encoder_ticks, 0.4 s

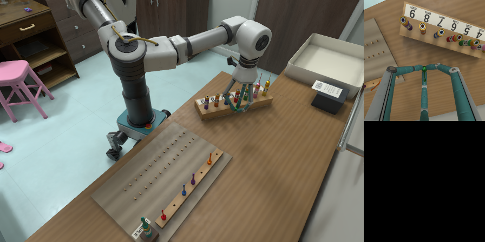R joints 70 32 -75 90 72 -93 26, 632 -144 120, 0 0 -100, 87 49 0, 10, tips 0 -11 198, 10 6 199, -9 6 199. Torso joints 395. Base. Camera 724 -790 724, -31 60 -74, 89 45 -1
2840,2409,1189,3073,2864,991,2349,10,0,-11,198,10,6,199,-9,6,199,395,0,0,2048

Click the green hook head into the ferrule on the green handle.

2875,2276,1189,3014,2867,953,2537,0,0,1,194,-6,-4,192,7,-4,192,395,0,0,2048
